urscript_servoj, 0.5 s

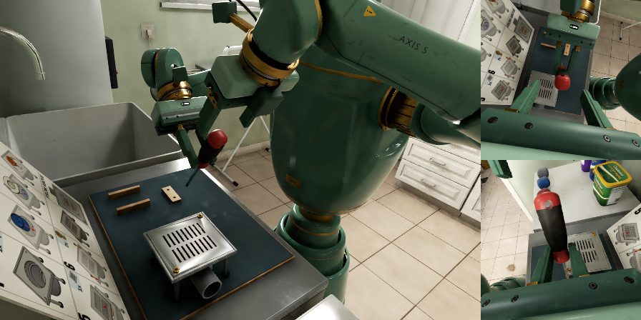R joints 79 20 -54 97 -114 84 133, 499 62 220, 0 78 -62, 100 1 2, 27. L joints 119 45 -84 93 155 -97 -8, 501 134 320, 1 -56 -83, -100 0 -1, 70. Torso joints 282. Base. Camera 754 494 499, -55 -68 -48, -81 59 8
servoj([1.3741, 0.3420, -0.9473, 1.6915, -1.9824, 1.4662, 2.3154]) # right
rq_move(193) # right
servoj([2.0767, 0.7916, -1.4628, 1.6249, 2.7120, -1.6990, -0.1317]) # left
rq_move(92) # left
set_torso([0.282])
set_base([0.000, 0.000, 0.0000])

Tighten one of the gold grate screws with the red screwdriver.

servoj([1.3738, 0.3419, -0.9485, 1.6920, -1.9832, 1.4662, 2.3162]) # right
rq_move(254) # right
servoj([2.0129, 0.7742, -1.4931, 1.7199, 2.5795, -1.5347, -0.1496]) # left
rq_move(134) # left
set_base([0.000, 0.000, 0.0001])
